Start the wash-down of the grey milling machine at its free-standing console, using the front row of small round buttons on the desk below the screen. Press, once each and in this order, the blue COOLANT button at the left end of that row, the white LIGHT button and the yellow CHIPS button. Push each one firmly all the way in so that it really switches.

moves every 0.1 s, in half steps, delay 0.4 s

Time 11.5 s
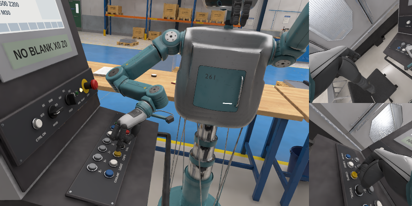C522 R480591390466590471442456431000t521544580i517548625m506544575e464565478 L554494400500600500522500597096t515512623i521394624m504394625e630469424

R556404495e529464425
R550424495500498500500e499412435
R535450495e472366452
R513470499500502500500e472374473
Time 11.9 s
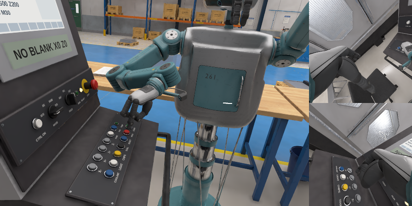C522 R490569389467590471442456431000t521544580i517548625m506544575e468560465 L554494400500600500522500597096t515512623i521394624m504394625e630469424

Re487430490
hold
R500500500
hold
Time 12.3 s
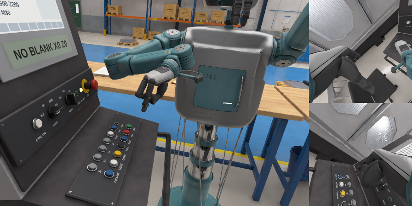C522 R497557388466589471443455431000t521544580i517548625m506544575e465538455 L554494400500600500522500597096t515512623i521394624m504394625e630469424

R500500500
hold
hold
hold
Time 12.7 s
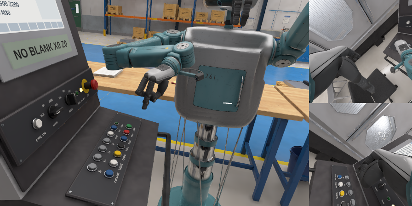C522 R497556388466590471442456431000t521544580i517548625m506544575e465536455 L554494400500600500522500597096t515512623i521394624m504394625e630469424

hold
hold
hold
hold
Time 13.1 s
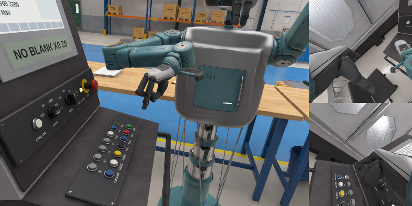C522 R497556388466590471442456431000t521544580i517548625m506544575e465536455 L554494401500600500522500597096t515512623i521394624m504394625e630469424

hold
hold
hold
hold
